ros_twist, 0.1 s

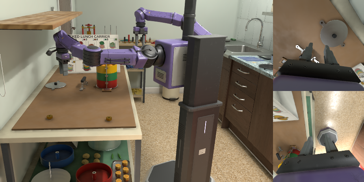R 555 31 233, 0 1 -100, -18 -98 -1, 39. L 434 615 107, 0 0 -100, 99 16 0, 40. Base. Camera -1132 929 536, 84 -44 -33, -45 -89 2

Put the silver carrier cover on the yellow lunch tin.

right_twist: {linear: {x: 0.001, y: 0.004, z: -0.002}, angular: {x: 0.00, y: 0.00, z: 0.00}}
right_gripper: {position: 0.039}
left_twist: {linear: {x: -0.002, y: 0.005, z: 0.001}, angular: {x: 0.00, y: 0.00, z: 0.00}}
left_gripper: {position: 0.040}
cmd_vel: {linear: {x: 0.000, y: 0.000}, angular: {z: -0.31}}
